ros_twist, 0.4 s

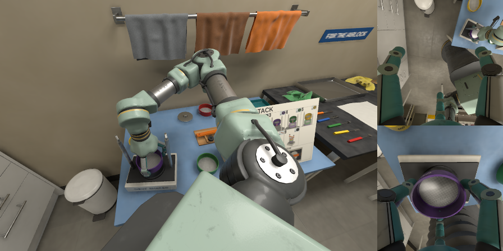R 365 -215 915, 0 0 -100, -99 -15 0, 93, tips 0 -58 146, 47 25 146, -46 25 146. L 476 69 1380, 0 0 -100, 0 -100 0, 142, tips 0 82 147, 71 -41 147, -71 -41 147. Base. Head -54 44. Camera 74 -68 1389, 42 -58 -70, -81 -59 0

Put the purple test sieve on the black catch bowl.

right_twist: {linear: {x: -0.002, y: 0.000, z: 0.002}, angular: {x: 0.00, y: 0.00, z: 0.00}}
right_gripper: {position: 0.099}
right_thumb: {thumb_x: 0.000, thumb_y: -0.041, thumb_z: 0.000}
right_index: {index_x: 0.046, index_y: 0.027, index_z: 0.004}
right_middle: {middle_x: -0.042, middle_y: 0.027, middle_z: 0.004}
left_twist: {linear: {x: 0.000, y: 0.000, z: 0.000}, angular: {x: 0.00, y: 0.00, z: 0.00}}
left_gripper: {position: 0.142}
left_thumb: {thumb_x: 0.000, thumb_y: 0.000, thumb_z: 0.000}
left_index: {index_x: 0.000, index_y: 0.000, index_z: 0.000}
left_middle: {middle_x: 0.000, middle_y: 0.000, middle_z: 0.000}
cmd_vel: {linear: {x: 0.000, y: 0.000}, angular: {z: 0.000}}
head: {pan: 0.00, tilt: 0.00}
